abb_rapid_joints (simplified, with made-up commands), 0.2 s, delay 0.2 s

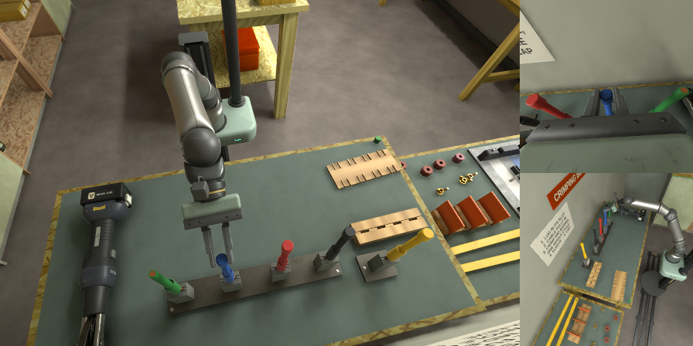R joints 15 32 29 54 -25 39 12, 808 -2 1391, 85 0 -53, 0 -100 0, 22. Torso joints 578. Base. Camera 958 38 1938, -51 12 -85, 21 98 1
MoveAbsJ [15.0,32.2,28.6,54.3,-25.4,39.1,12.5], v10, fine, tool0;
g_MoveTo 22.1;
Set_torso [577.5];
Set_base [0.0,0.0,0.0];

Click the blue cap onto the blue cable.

MoveAbsJ [14.5,32.9,28.7,51.6,-25.2,41.4,11.7], v60, fine, tool0;
g_MoveTo 16.6;
